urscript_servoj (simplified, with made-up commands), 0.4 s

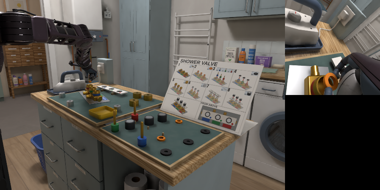R joints 88 32 -122 55 -107 37 -119, 675 -270 83, 0 0 -100, 95 -30 0, 15, tips 15 20 91, 15 57 92, 5 38 54, -9 35 48, -18 35 44. Torso joints 712. Base. Camera -681 -526 372, 96 -6 -27, -6 -100 0
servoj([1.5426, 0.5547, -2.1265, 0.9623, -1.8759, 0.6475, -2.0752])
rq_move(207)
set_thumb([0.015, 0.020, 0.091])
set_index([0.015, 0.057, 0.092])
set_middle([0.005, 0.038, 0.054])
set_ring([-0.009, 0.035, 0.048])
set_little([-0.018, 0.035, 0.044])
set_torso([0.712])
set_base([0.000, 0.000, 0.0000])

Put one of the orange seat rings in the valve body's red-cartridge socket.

servoj([1.5039, 0.5410, -2.1261, 0.9248, -1.8831, 0.6225, -2.0668])
rq_move(216)
set_thumb([0.015, 0.021, 0.090])
set_index([0.015, 0.055, 0.091])
set_base([0.000, 0.000, 0.0002])
